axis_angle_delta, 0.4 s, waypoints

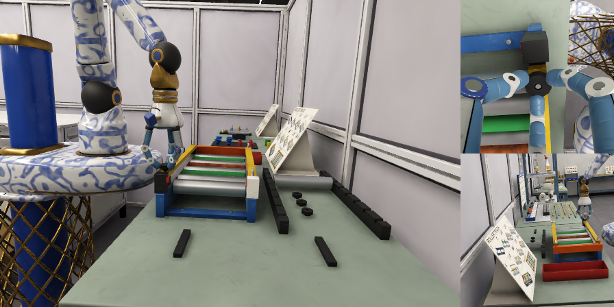R 302 -170 124, 0 0 -100, -82 57 0, 23, tips 0 -19 145, 18 9 145, -17 10 145. Base. Camera 485 -837 286, -3 98 -19, 100 4 4

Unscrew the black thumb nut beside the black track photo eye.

position: 0.0 0.0 0.3; rotation: 0.01 0.01 -1.00 7.9; gripper: 2.6; thumb: 0.0 -0.1 0.0; index: 0.2 0.1 0.0; middle: -0.1 0.1 0.0
